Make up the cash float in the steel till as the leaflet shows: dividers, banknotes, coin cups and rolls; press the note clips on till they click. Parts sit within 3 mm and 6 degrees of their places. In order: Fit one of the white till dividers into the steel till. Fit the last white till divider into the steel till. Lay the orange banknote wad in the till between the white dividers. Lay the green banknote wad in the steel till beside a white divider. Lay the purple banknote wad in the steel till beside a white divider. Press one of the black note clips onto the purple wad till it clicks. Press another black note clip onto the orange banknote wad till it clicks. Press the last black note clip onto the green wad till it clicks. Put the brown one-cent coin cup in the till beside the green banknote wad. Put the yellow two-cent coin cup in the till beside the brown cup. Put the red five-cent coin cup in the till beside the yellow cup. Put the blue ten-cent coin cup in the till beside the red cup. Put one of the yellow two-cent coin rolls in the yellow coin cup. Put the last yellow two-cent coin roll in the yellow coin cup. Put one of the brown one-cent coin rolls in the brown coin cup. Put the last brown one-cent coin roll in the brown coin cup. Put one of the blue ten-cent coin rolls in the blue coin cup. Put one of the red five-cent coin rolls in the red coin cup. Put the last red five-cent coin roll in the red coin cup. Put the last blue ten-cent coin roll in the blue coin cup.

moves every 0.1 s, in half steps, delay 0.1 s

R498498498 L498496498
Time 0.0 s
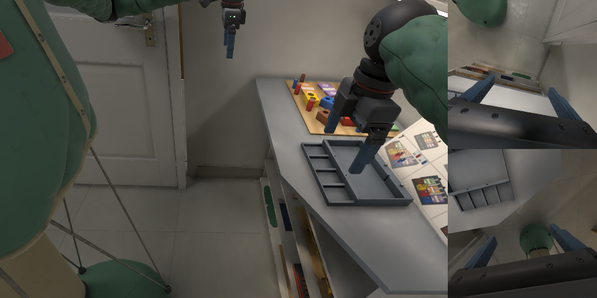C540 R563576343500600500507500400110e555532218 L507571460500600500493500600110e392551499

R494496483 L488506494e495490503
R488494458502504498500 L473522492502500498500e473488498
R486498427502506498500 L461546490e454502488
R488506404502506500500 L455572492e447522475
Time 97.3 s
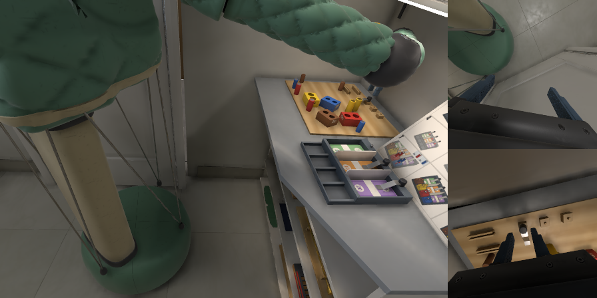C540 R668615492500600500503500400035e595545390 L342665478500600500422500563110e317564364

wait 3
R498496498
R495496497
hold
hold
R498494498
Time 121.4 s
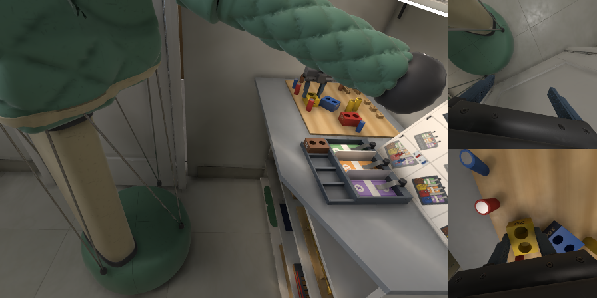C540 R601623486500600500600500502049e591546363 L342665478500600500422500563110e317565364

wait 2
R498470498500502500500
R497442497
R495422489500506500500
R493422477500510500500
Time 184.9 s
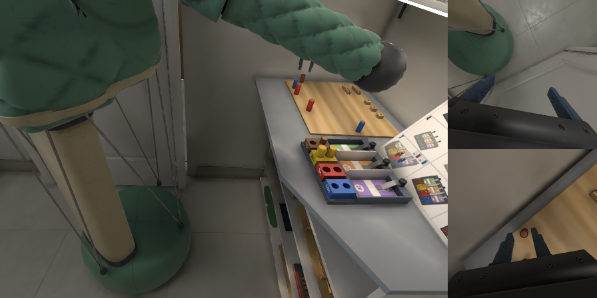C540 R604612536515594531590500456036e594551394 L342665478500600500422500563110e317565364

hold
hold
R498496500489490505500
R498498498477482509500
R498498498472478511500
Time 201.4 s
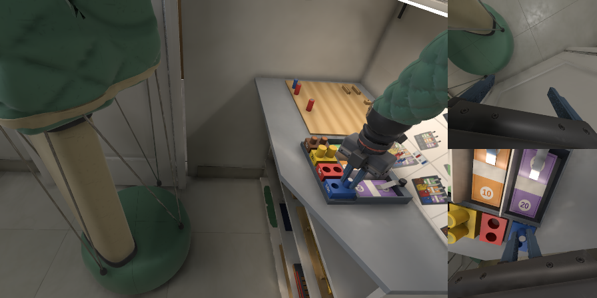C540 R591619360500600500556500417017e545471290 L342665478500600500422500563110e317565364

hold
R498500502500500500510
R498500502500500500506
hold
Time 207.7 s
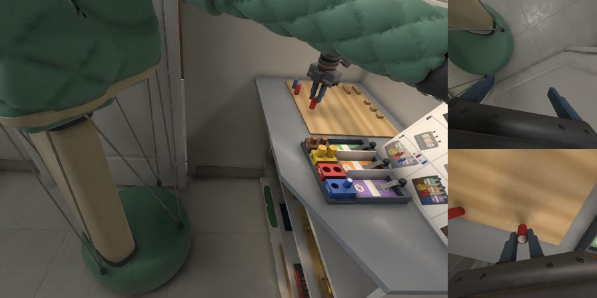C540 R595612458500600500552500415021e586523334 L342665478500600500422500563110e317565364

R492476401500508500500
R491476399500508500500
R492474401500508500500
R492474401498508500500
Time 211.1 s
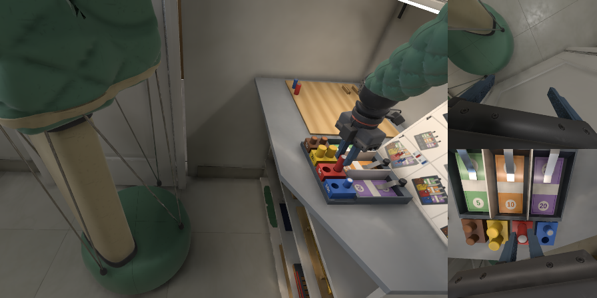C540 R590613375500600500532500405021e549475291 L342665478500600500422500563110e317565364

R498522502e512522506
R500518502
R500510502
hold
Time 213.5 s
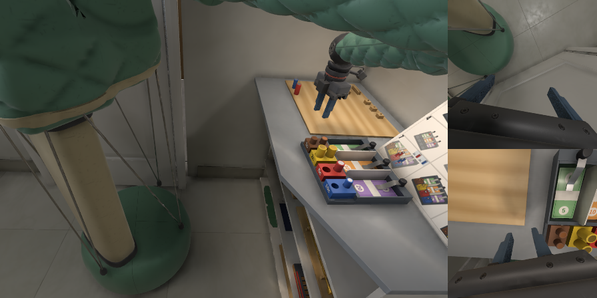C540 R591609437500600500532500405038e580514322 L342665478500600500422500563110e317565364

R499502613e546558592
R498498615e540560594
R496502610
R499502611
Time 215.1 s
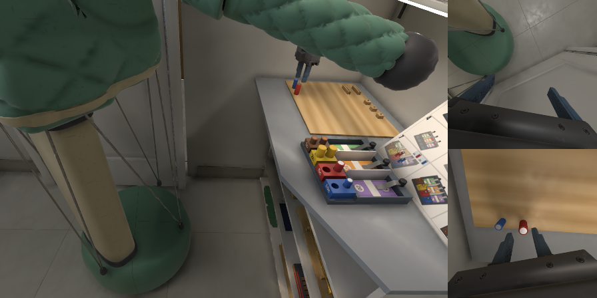C540 R591611504500600500532500405038e596542380 L342665478500600500422500563110e317565364

hold
R495496497
R495496495
hold
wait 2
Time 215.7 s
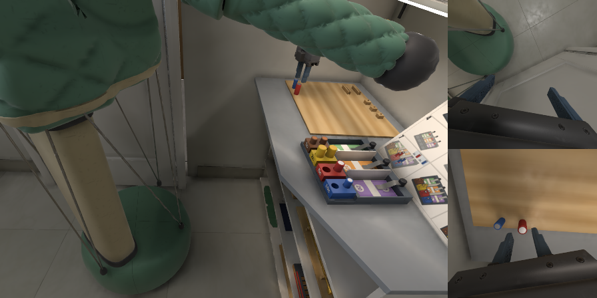C540 R590611503500600500532500405038e596541379 L342665478500600500422500563110e317565364

R498510500
R498524500
R498532498
R498530498
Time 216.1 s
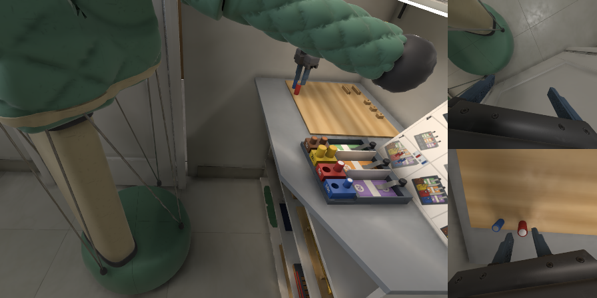C540 R590616503500600500532500405038e595543379 L342665478500600500422500563110e317565364

R498522500500500500500
R498512500
hold
hold
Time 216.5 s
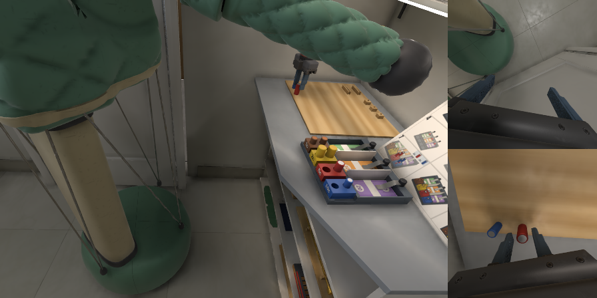C540 R590620503500600500532500405038e595545380 L342665478500600500422500563110e317565364

R496498501500500500462
hold
hold
hold
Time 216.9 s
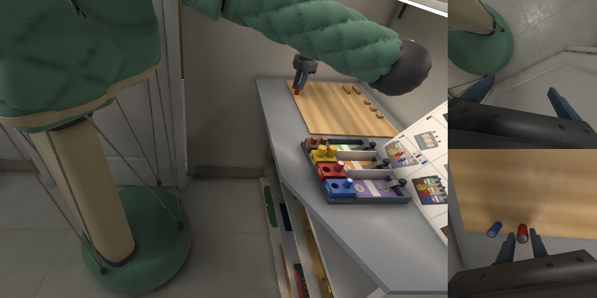C540 R590620504500600500532500405022e595545380 L342665478500600500422500563110e317565364

R498496498
hold
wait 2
R498474492
R497454478
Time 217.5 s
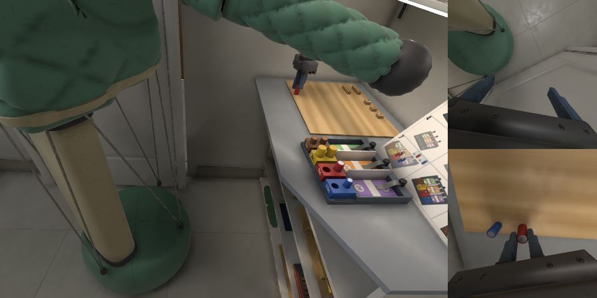C540 R590620503500600500532500405021e595545380 L342665478500600500422500563110e317565364

R494454448
R492468418
R491476397e491458406
R492480393e487450398
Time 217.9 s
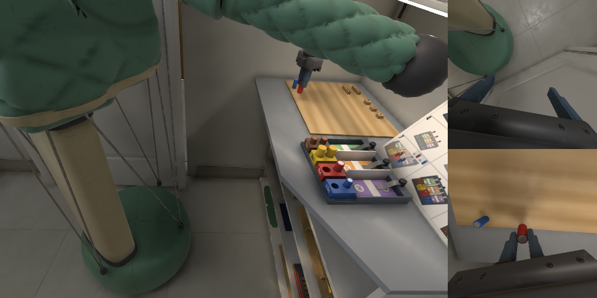C540 R589612490500600500532500405021e594540369 L342665478500600500422500563110e317565364

R492482391
R490482392
R489480390
R492480391
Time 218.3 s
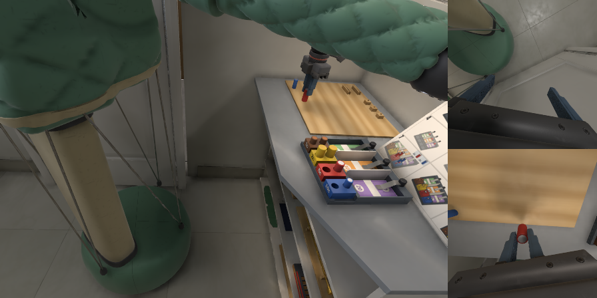C540 R588609467500600500532500405021e591529347 L342665478500600500422500563110e317565364

R492480391
R490482392
R490482392
R491480389
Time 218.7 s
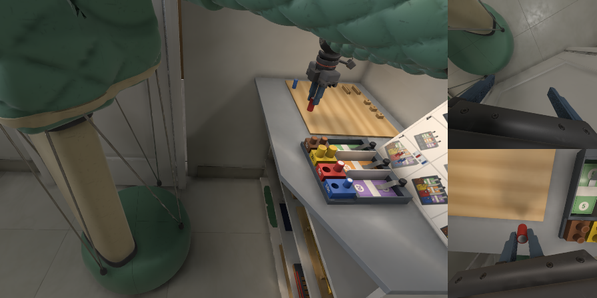C540 R586605440500600500532500405021e579512321 L342665478500600500422500563110e317565364

R492480391
R491480389
R490480392e432420427
R490482392e427424431
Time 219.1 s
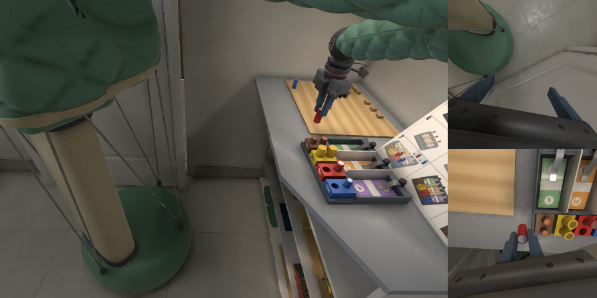C540 R584602416500600500532500405021e566494304 L342665478500600500422500563110e317565364

R492482391e424420437
R490486394e424424444
R493488395e423428450
R493496399
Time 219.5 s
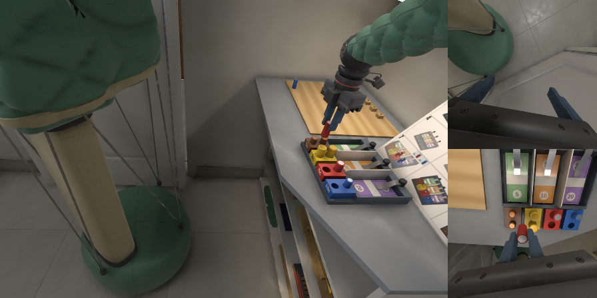C540 R583599395500600501532501405021e554482294 L342665478500600500422500563110e317565364

R495504413
R495510433
R498512453
R498508474
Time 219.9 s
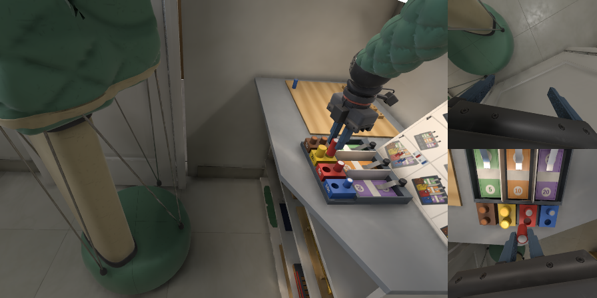C540 R582601377500600501532501405021e540469287 L342665478500600500422500563110e317565364

R497504488
hold
hold
hold
hold
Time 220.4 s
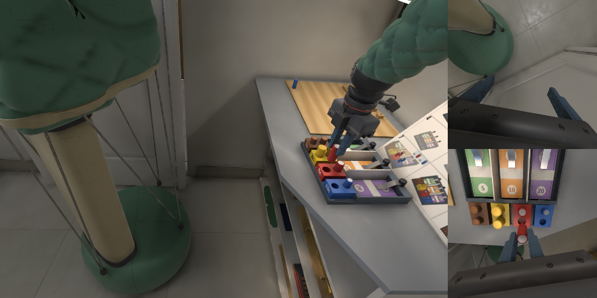C540 R581602375500600500532500405021e540468287 L342665478500600500422500563110e317565364

R501496504
R503498505
hold
R501498506
hold
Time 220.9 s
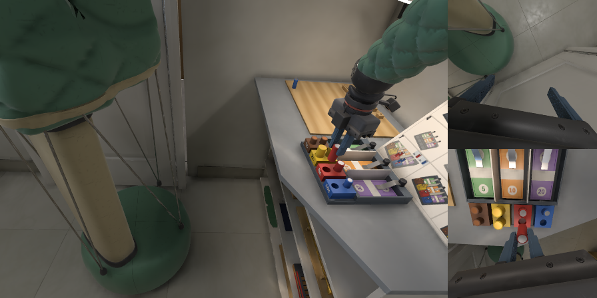C540 R582602375500600500532500405021e540469287 L342665478500600500422500563110e317565364

hold
R498524500
R498548500e525528509
R500544502
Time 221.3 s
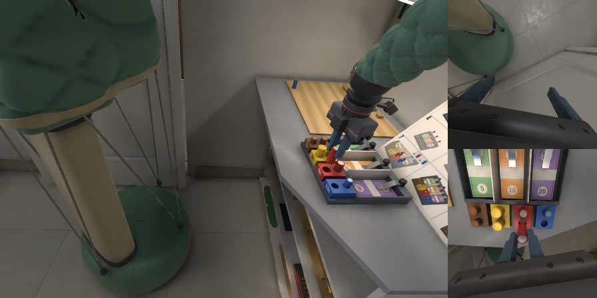C540 R582608375500600500532500405021e543471288 L342665478500600500422500563110e317565364

R503526503
R498518502
R497516503
R498520502
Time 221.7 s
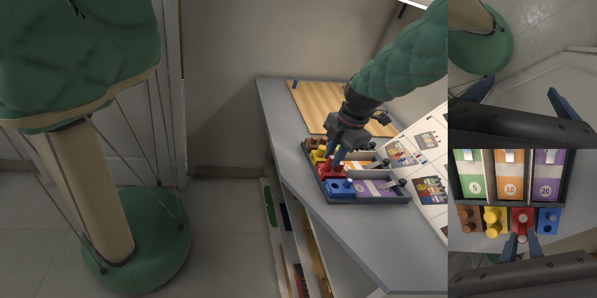C540 R582613375500600500532500405021e546474290 L342665478500600500422500563110e317565364

R500522502
R500518502
R500510502
hold
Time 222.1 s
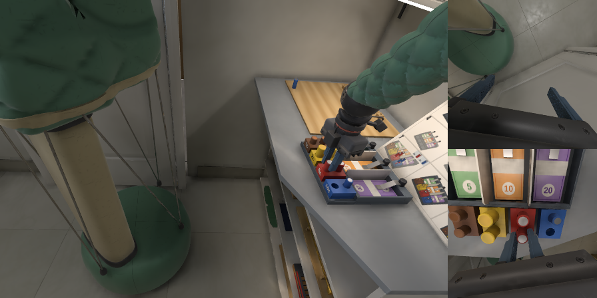C540 R582618375500600500532500405021e548476291 L342665478500600500422500563110e317565364

hold
R498498502500500500510
R498498502500500500506
hold
hold
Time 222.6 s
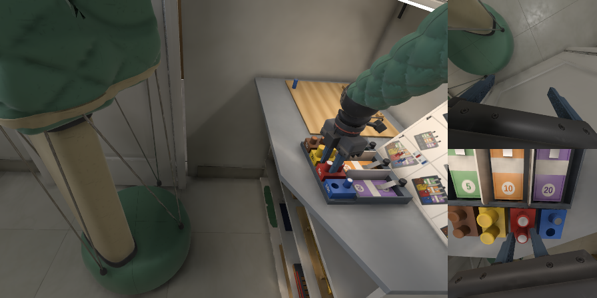C540 R582618375500600500532500405027e548476291 L342665478500600500422500563110e317565364

R501494504
R501470506
R500446510
R499448533
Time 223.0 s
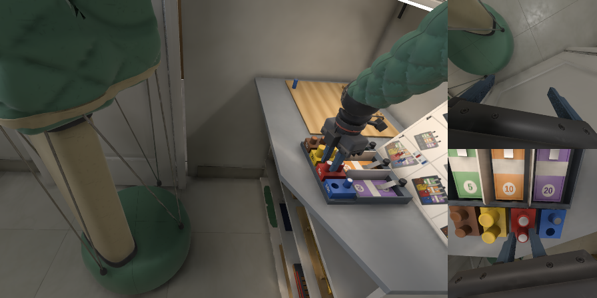C540 R582614375500600500532500405027e546473290 L342664478500600500422500563110e317565364

R501462559500500500507e513522505
R505482585
R509494601
R509500611
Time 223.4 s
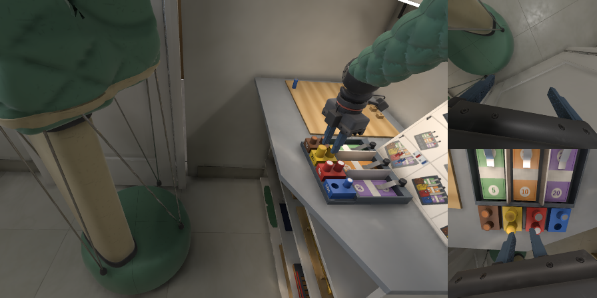C540 R582607389500600501532501405034e553481294 L342665478500600500422500563110e317565364

R506500609
R504500610
R504502606
R504502608
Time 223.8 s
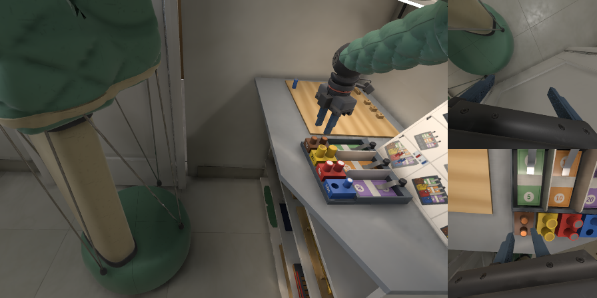C540 R584608412500600500532500405034e567496305 L342665478500600500422500563110e317565364

R506502609
R506504605
R506502607
R506502609
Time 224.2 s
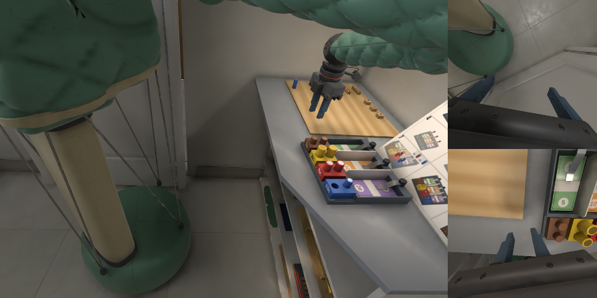C540 R586609435500600500532500405034e579512321 L342665478500600500422500563110e317565364

R504502606e544558584
R503502604
R506500605
R504502606
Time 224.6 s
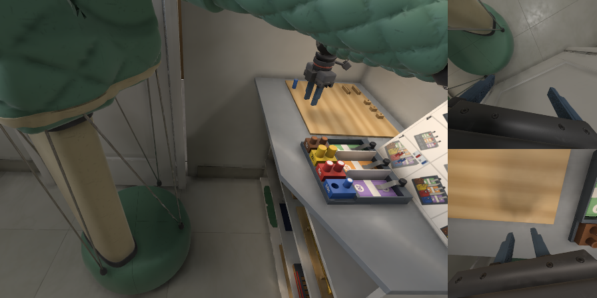C540 R587610459500600500532500405034e589525340 L342665478500600500422500563110e317565364

R504500606
R504500606
R503502604e520538598
R503502604e518530596
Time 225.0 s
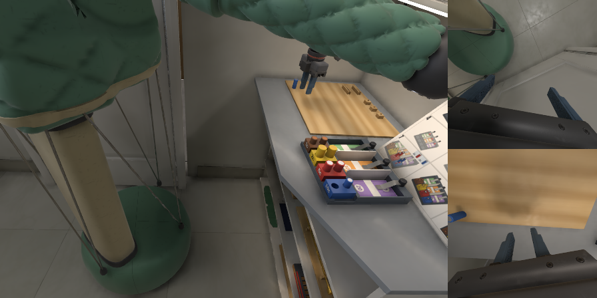C540 R589611482499600500532500405034e594535362 L342665478500600500422500563110e317565364

R505500603
R505500602
R503500596
R502498580
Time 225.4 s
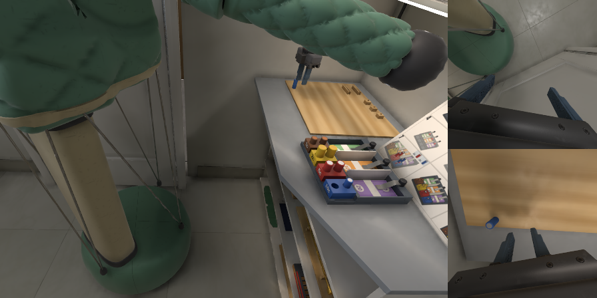C540 R590612505499600500532500405034e596542383 L342665478500600500422500563110e317565364

R502498565
R500498545
R498498529
R499496513
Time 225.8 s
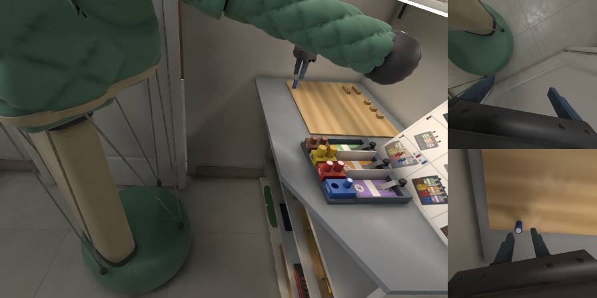C540 R591612517500600500532500405034e596544393 L342665478500600500422500563110e317565364

hold
hold
hold
R498498500
R498500500
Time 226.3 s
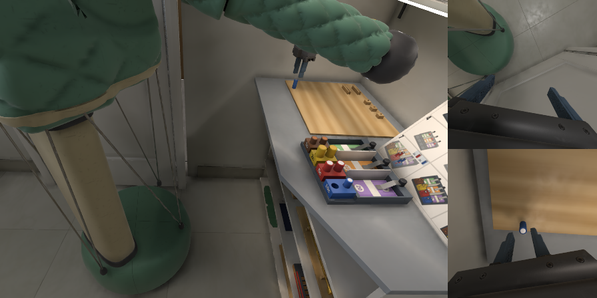C540 R591612518500600500532500405034e596544394 L342665478500600500422500563110e317565364

R496512499
R493524497
R495532497
R498530498500500498500e497508505
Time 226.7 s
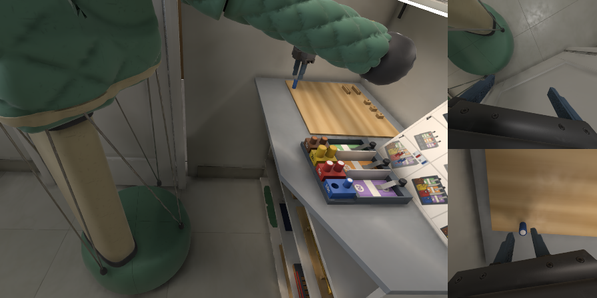C540 R591616518500600500532500405034e595547394 L342665478500600500422500563110e317565364

R498522498e499504504
R498510500
R498504500
hold
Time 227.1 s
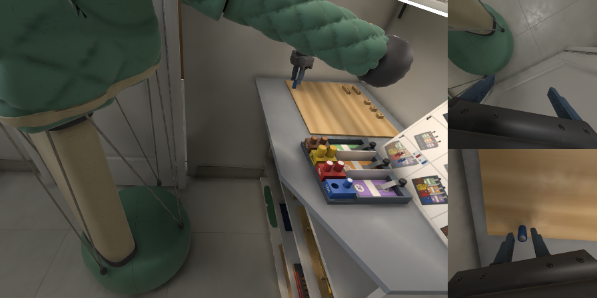C540 R591621518500600500532500405034e595547394 L342665478500600500422500563110e317565364

hold
R498496498500500500466
hold
hold
hold
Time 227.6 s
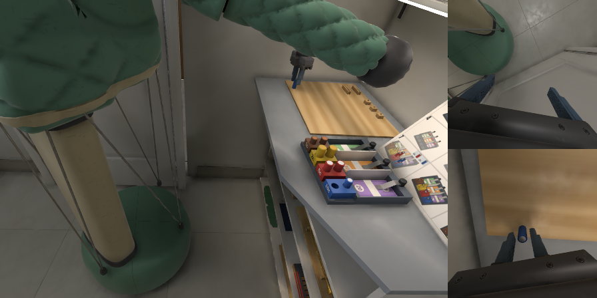C540 R591621518500600500532500405018e595547394 L342665478500600500422500563110e317565364

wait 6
R495496497
hold
hold
hold
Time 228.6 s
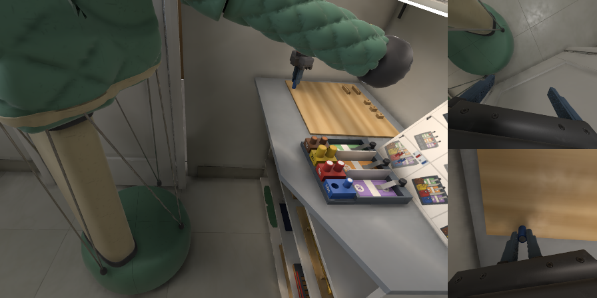C540 R590621518500600500532500405017e595547394 L342665478500600500422500563110e317565364

R496474493
R496456480
R495456452
R495470423
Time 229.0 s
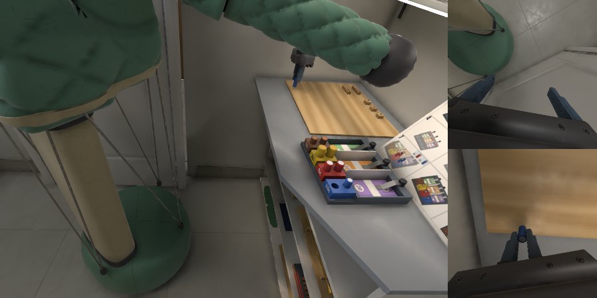C540 R590616515500600500532500405017e596544388 L342665478500600500422500563110e317565364

R494478403
R493482395e496464402
R493486395
R494484395
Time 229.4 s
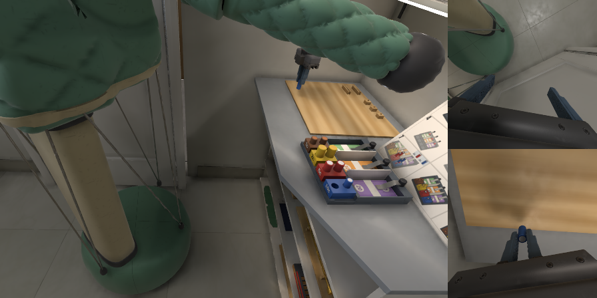C540 R589612494501600500532500405017e595537367 L342664478500600500422500563110e317564364

R493484397
R493484397
R492484393
R492482393
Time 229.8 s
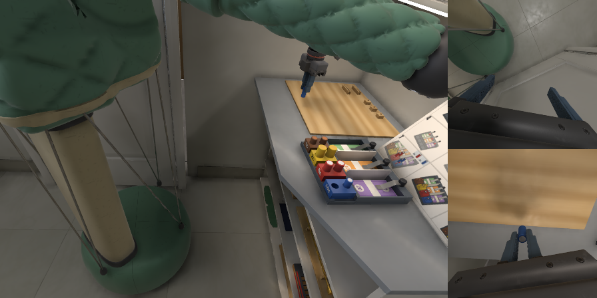C540 R588610471501600500532500405017e590528346 L342665478500600500422500563110e317565364

R494482393
R493484395
R493484395
R492482393
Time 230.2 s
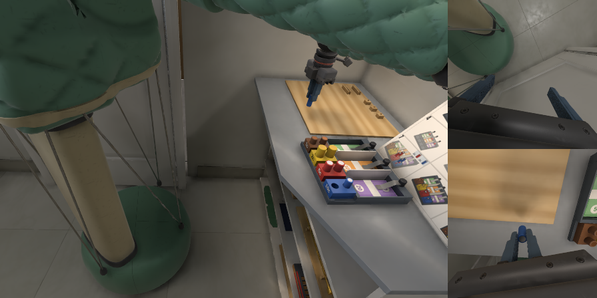C540 R587607451501600500532500405017e585519331 L342665478500600500422500563110e317565364

R492484393
R493484395
R492484393
R493484397e434432425
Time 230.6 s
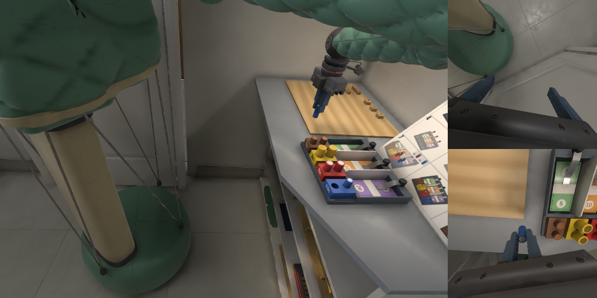C540 R586604425501600500532500405017e570499308 L342665478500600500422500563110e317565364

R494484395e428432428
R493482395
R493486395
R493490397
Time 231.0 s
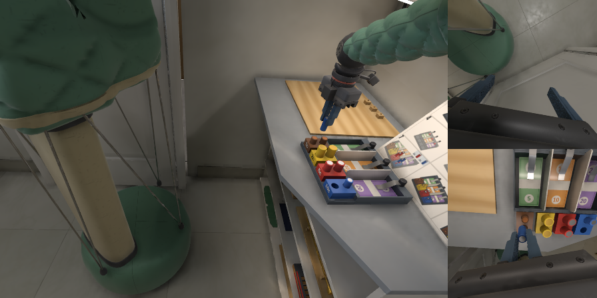C540 R585601402501600500532500405017e555484294 L342664478500600500422500563110e317565364

R494494395
R495498397e430440463
R495504398e436450470
R495508407e443456474
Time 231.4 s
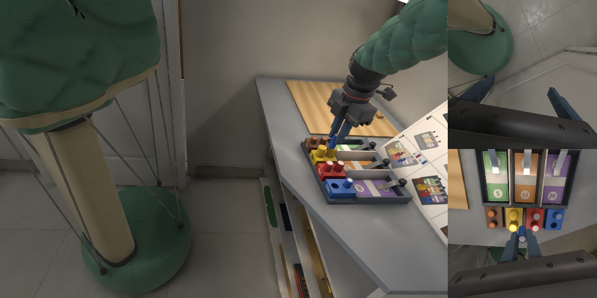C540 R583601378500600500532500405017e539470286 L342665478500600500422500563110e317565364

R495510423
R496512437
R498512457
R498508474
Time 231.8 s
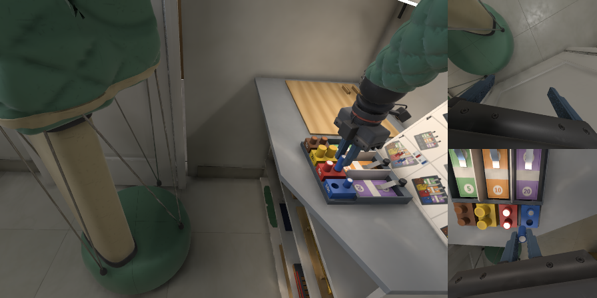C540 R582604362500600500532500405017e532464284 L342665478500600500422500563110e317565364

R499502488
R500498498
hold
hold
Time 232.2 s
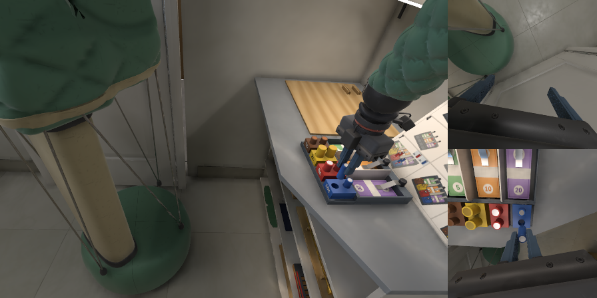C540 R582605359500600500532500405017e532463284 L342665478500600500422500563110e317565364

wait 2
R501498504
R503498505
R503498505
hold
R501498504
